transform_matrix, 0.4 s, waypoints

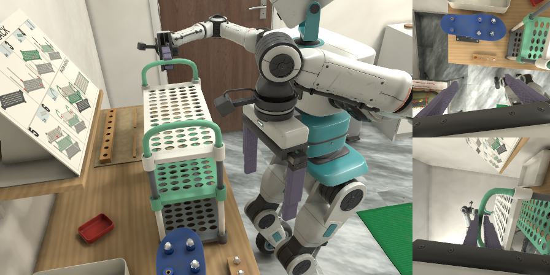R 450 -177 398, 23 97 9, 2 8 -100, 13. L 438 400 344, 0 0 -100, 0 -100 0, 128. Base. Camera 709 802 786, -29 -78 -56, -92 39 -5
right matrix: 0.974 0.025 0.227 0.450 -0.228 0.082 0.970 -0.177 0.006 -0.996 0.085 0.398; gripper: 0.013
left matrix: 1.000 0.002 0.002 0.438 0.002 -1.000 -0.002 0.400 0.002 0.002 -1.000 0.344; gripper: 0.128
base: 0.000 0.000 0.000

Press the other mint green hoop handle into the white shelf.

right matrix: 0.974 0.014 0.227 0.449 -0.228 0.048 0.973 -0.177 0.003 -0.999 0.050 0.397; gripper: 0.038
left matrix: 1.000 0.001 0.001 0.439 0.001 -1.000 -0.001 0.400 0.001 0.001 -1.000 0.345
